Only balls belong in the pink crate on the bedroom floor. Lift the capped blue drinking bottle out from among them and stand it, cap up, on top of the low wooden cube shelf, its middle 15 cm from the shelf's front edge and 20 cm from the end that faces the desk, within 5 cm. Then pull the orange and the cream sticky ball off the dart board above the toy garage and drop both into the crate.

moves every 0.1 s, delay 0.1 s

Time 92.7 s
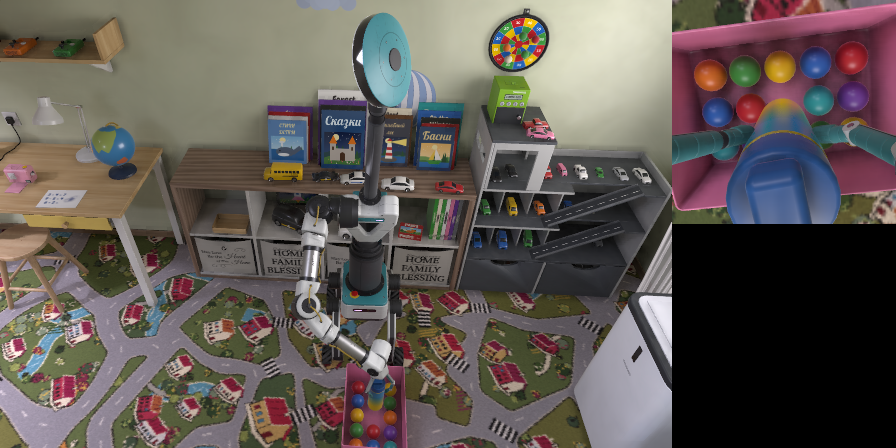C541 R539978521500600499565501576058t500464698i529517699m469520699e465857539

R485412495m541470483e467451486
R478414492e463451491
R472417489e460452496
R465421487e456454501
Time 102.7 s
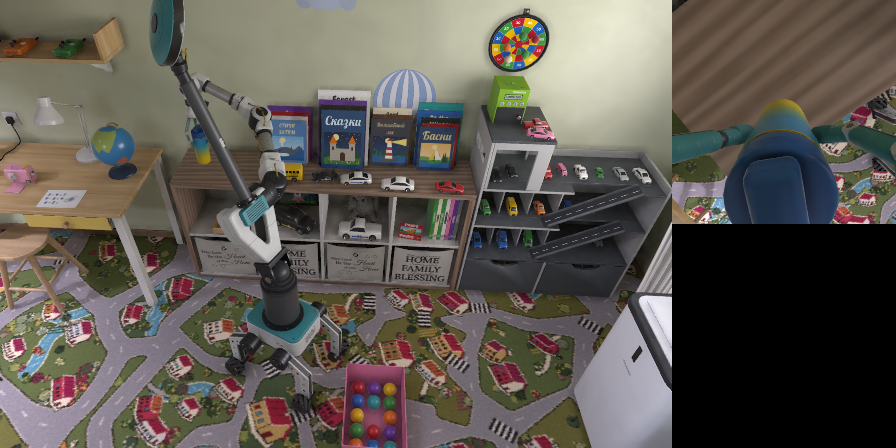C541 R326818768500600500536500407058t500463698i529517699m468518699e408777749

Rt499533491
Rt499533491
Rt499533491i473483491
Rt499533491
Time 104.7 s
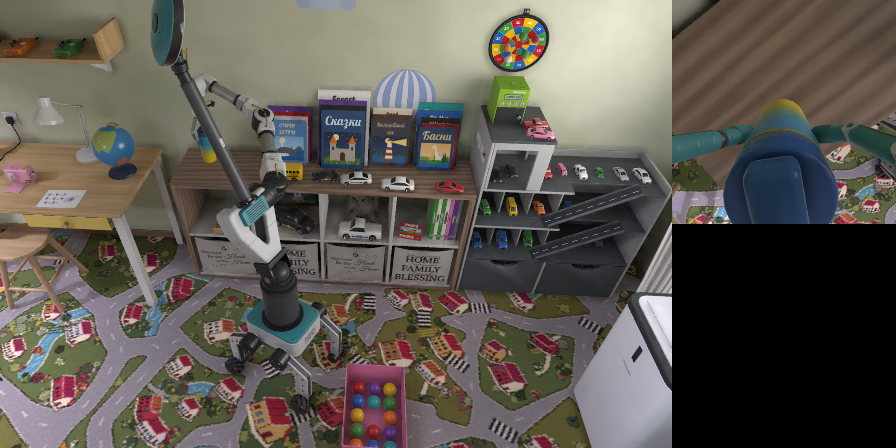C541 R329825779500600500536500407058t500463698i529517699m468518699e409781751

R502529506t499533491
R501526501t499533491m539466480
R501522499t499533491
R501518499t499533491
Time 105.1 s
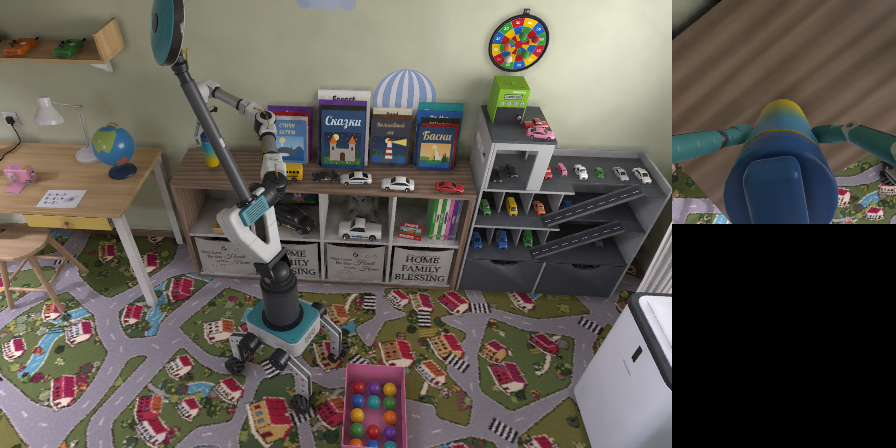C541 R329834782500600500536500407058t500463698i529517699m468517699e411784752

R500514498t499533491
R500508498t499533491
R501504498t499533491i474484492
Rt499533491
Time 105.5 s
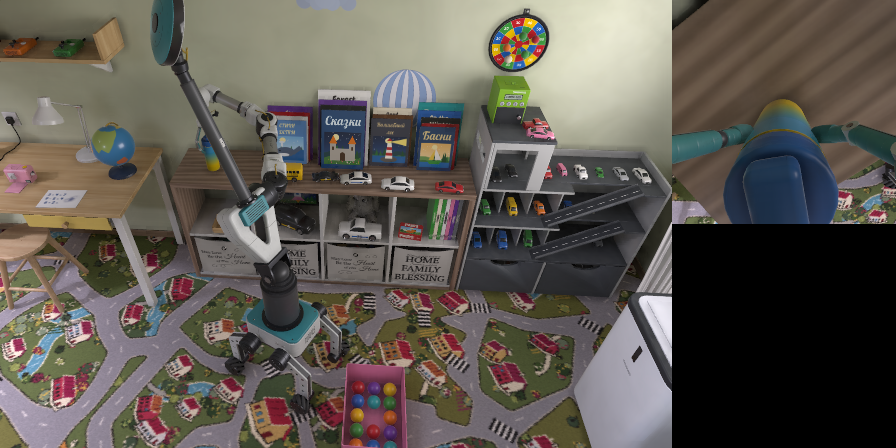C541 R329840782500600500536500407058t500463698i529517699m468517699e412787753

Rt499533491
Rt499533491
Rt499533491m539465481
Rt499533491
Rt499533491
R501497498t499533491
R501497497t499533491
Rt499533491
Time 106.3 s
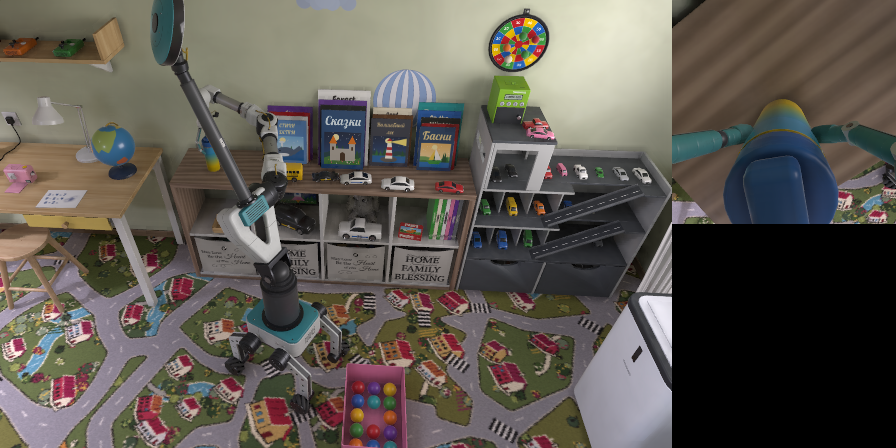C541 R330840782500600500536500407058t500463698i529517699m468517699e412787753

Rt499533491
Rt499533491
Rt499533491
Rt499533491
R500498499t499521496i484490496m525480491
Rt500504499i497498499m504496499
Rt500499500i501500500m499500500
Rt500498500i501501500m499500500
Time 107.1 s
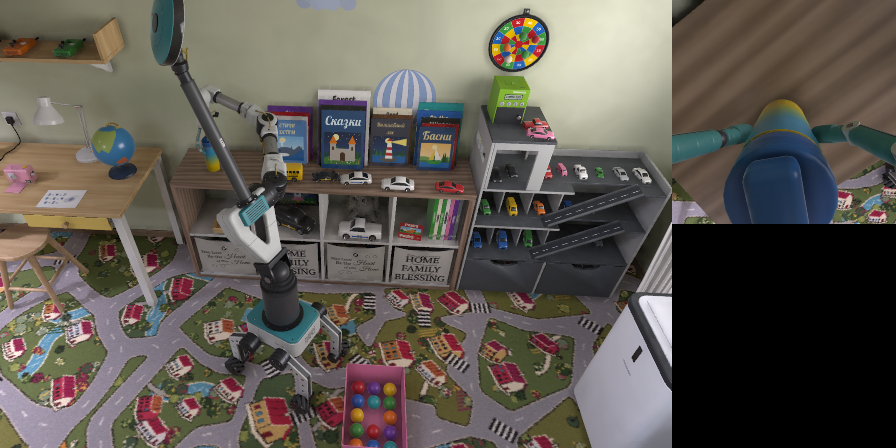C541 R329840782500600500536500407061t500462698i530517699m466518699e412787753

Rt500499500i502501500m499500500
Rt500498500i502501500m499500500
Rt500493500i509505500m494504500
Rt500490501i509505501m493505501
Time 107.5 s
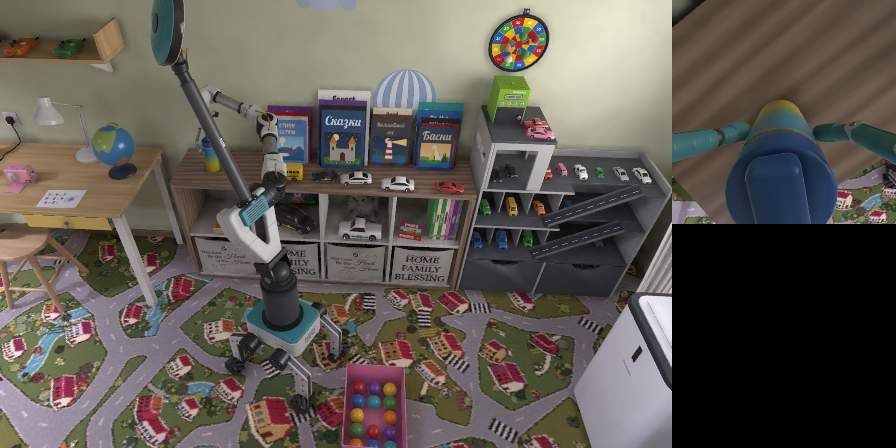C541 R329840782500600500536500407065t500459698i532518699m465519699e412787753

Rt500493501i508505501m495504501
Rt500499500
R501492498t500502500
R501474498
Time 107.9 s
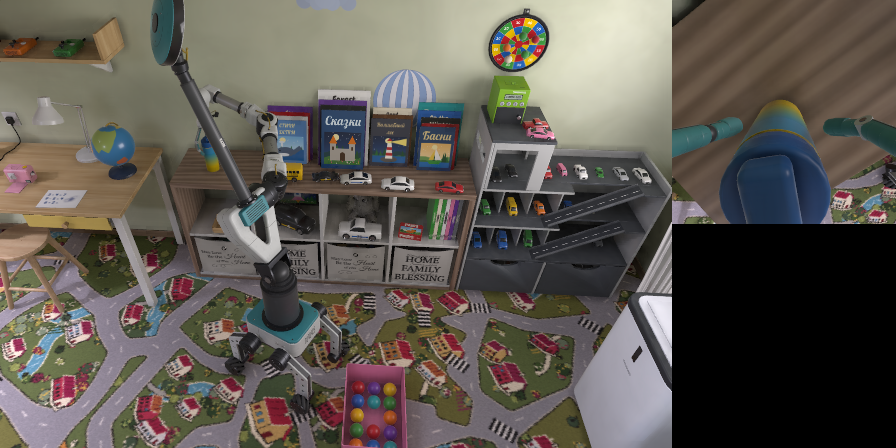C541 R329840782500600500536500407082t500452699i541524700m459523700e412787753

R500453498
R500434498
R501421497502500501500
R503415497506500503500
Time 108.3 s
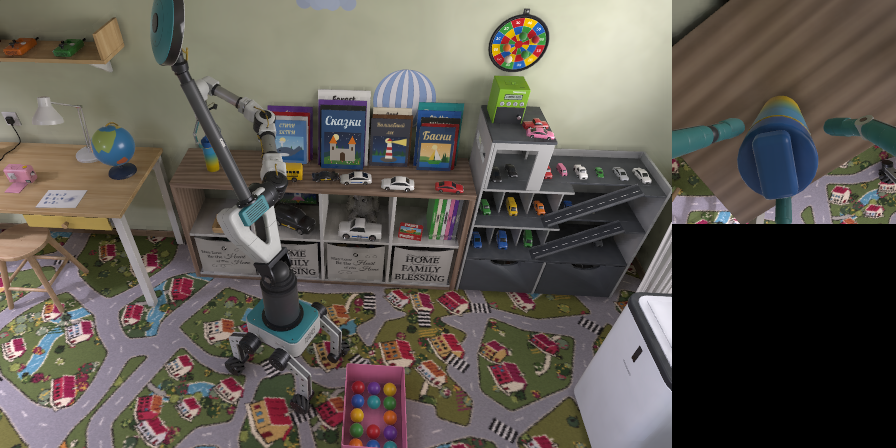C541 R329826782500600500536500407082t500453699i541524700m459523700e410783751

R507413496512500505500e500458484
R510414495520499508500
R513417494526499510500
R514419494530499512500
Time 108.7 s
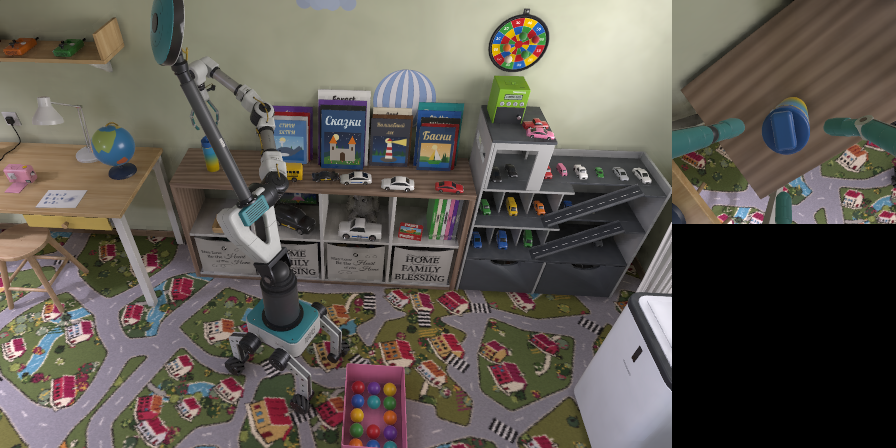C541 R331799782494599514536515408082t500453699i541524700m459523700e409770746

R514421495531499512500
R514422495531499513500
R513422495531499513500
R514423495530499513500
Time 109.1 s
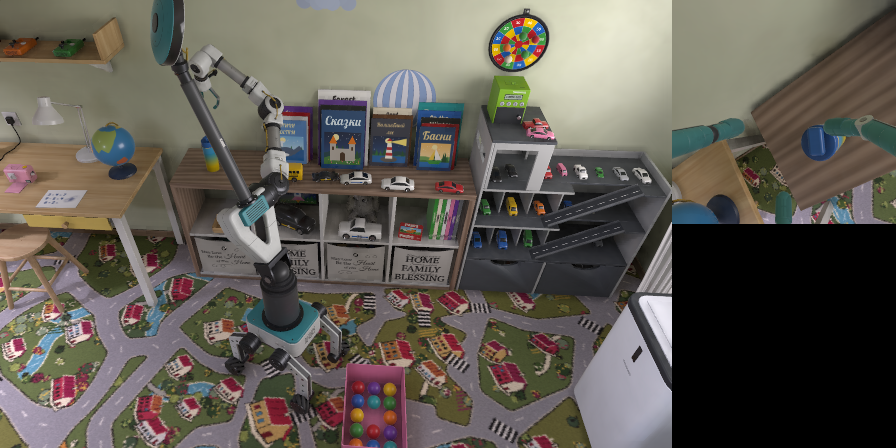C541 R335770783479585549532553422082t500453699i541524700m459523700e423759743

R513423495531499513500e523491495
R513424495531499513500e515500500
R513424496531499513500e509508505
R513425497531499513500e506512507
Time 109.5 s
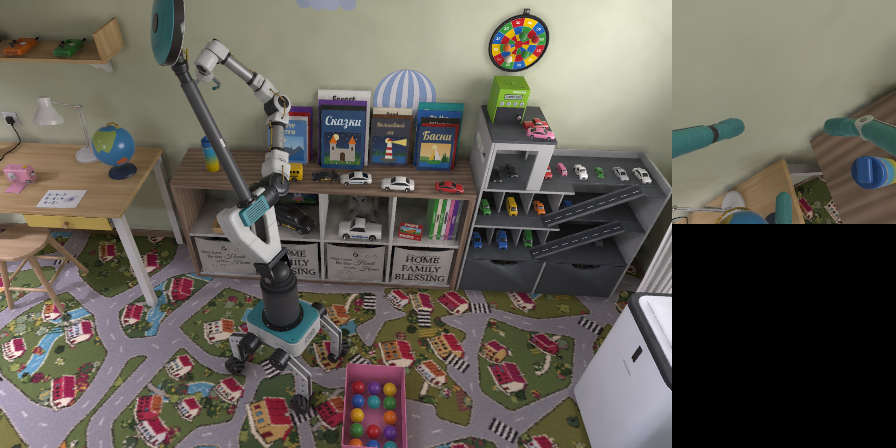C541 R337747784468563571524577441082t500453699i541524700m459523700e428757741

R513427498530499512500e505512507
R512431498529499512500e505510506
R511436499527499511500e504510506
R510443498524499510500e503512507
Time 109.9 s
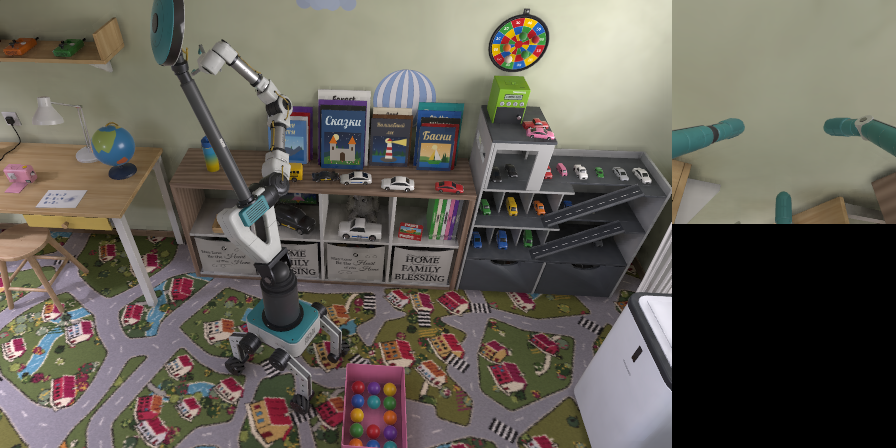C541 R340723785461533586513594470082t500453699i541524700m459523700e430759743

R508454498520500508500e502511506
R505470498513500505500
hold
hold
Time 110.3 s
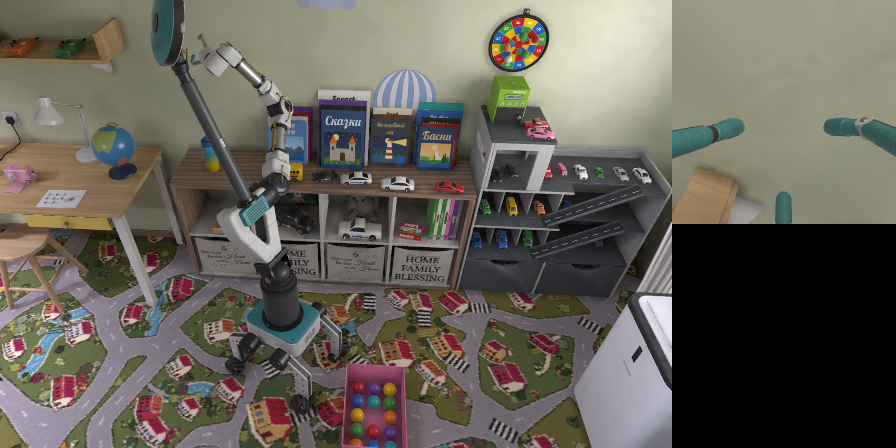C541 R343708785458512590505599489082t500453699i541524700m459523700e431761744

hold
hold
hold
B500495504
B500484513
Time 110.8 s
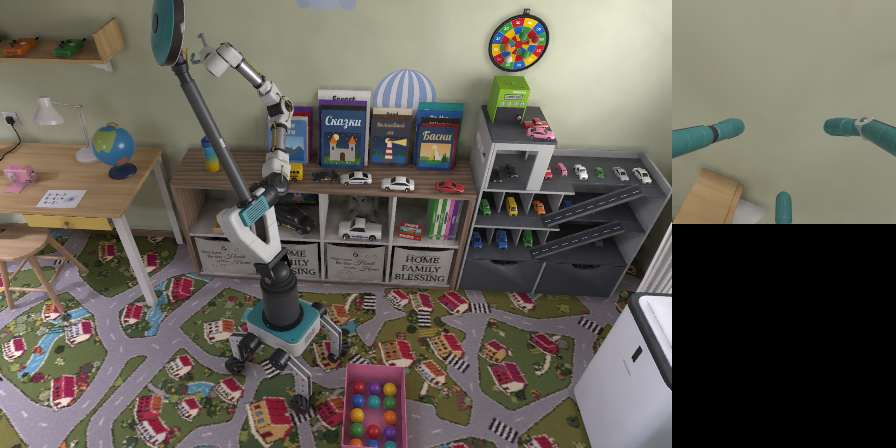C541 R343707785458511590505599490082t500453699i541524700m459523700e431762744

B501471524
B502458533
B502448541
B502441547
